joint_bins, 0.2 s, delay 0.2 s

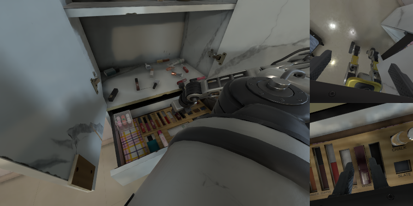R joints 87 113 -123 133 -135 53 -117, 250 -442 855, 30 -16 -94, -46 -89 0, 30. L joints 138 36 -101 89 -50 107 -119, 385 165 1270, 0 -2 -100, 9 -100 2, 110. Torso joints 438. Base. Head -50 45. Camera 92 -63 1314, 45 -54 -71, -77 -64 0

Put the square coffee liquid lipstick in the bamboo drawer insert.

145 117 161 134 172 173 130 70 128 128 128 128 128 128 128 255 129 128 128 128 128 128
